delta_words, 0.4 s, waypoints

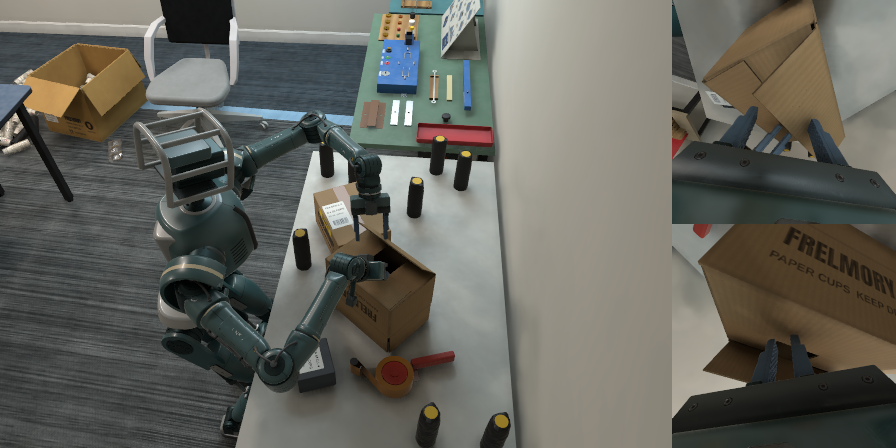R 79 1243 948, 47 77 44, -88 37 29, 20. L 58 1202 1062, 3 88 -47, 100 0 6, 71. Base. Camera 1496, -3 73 68, 100 4 0

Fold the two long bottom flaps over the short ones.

R right 1 down 8 away 1 tipaway 0 open 1 L left 20 down 41 near 18 cw 1 tipleft 1 close 1 B500500500
